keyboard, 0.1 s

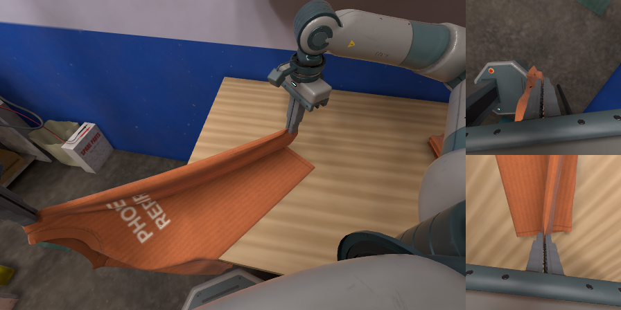R 167 409 416, 7 100 4, -43 0 90, 3. L -396 385 148, -4 100 -2, -43 0 90, 3. Base. Head -20 52. Camera 1346, 0 79 61, 100 0 0

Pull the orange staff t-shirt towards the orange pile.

R> r3 x3 L> r3 x3
